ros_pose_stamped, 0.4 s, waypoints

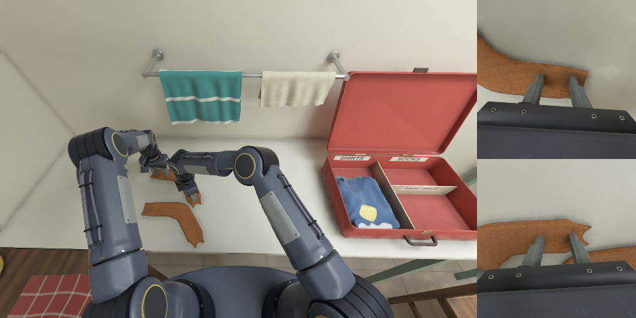R 485 202 19, 1 0 -100, -87 -49 -1, 41. L 595 363 17, 0 0 -100, 9 100 0, 42. Base. Head 0 50. Camera 51 2 777, 64 0 -77, 0 -100 0
right_pose: {position: {x: 0.4851, y: 0.2025, z: 0.0186}, orientation: {x: -0.864, y: 0.503, z: -0.002, w: 0.004}}
right_gripper: {position: 0.0414}
left_pose: {position: {x: 0.5948, y: 0.3630, z: 0.0173}, orientation: {x: -0.045, y: -0.999, z: 0.001, w: 0.002}}
left_gripper: {position: 0.0416}
base: {forward: 0.0000, left: 0.0000, turn_left: 0.000}
head: {pan: 0.000, tilt: 0.874}

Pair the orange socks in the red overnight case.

right_pose: {position: {x: 0.4849, y: 0.2023, z: 0.0131}, orientation: {x: -0.863, y: 0.506, z: -0.002, w: 0.001}}
right_gripper: {position: 0.0384}
left_pose: {position: {x: 0.5946, y: 0.3627, z: 0.0121}, orientation: {x: -0.045, y: -0.999, z: 0.001, w: 0.001}}
left_gripper: {position: 0.0396}
base: {forward: 0.0000, left: 0.0002, turn_left: 0.000}
head: {pan: -0.003, tilt: 0.872}
